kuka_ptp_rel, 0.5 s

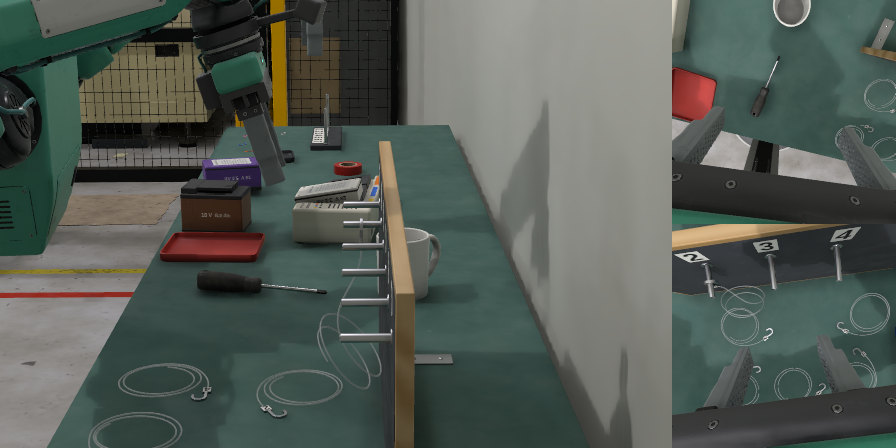R joints 21 108 3 122 -73 86 -146, 428 -463 313, 30 -3 -95, -6 -100 1, 62. L joints 124 15 -91 89 -57 98 -104, 501 -17 388, 0 0 -100, 0 -100 0, 110. Torso joints 607. Camera 392 -1612 576, 8 96 -27, 100 -9 -1

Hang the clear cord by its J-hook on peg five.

R: PTP_REL {A1 -20.15, A2 4.59, A3 8.77, A4 12.29, A5 -20.37, A6 -21.10, A7 25.29}
R: GRIP(48.1)
L: PTP_REL {A1 0.02, A2 -0.09, A3 0.00, A4 -0.05, A5 0.01, A6 0.01, A7 0.03}
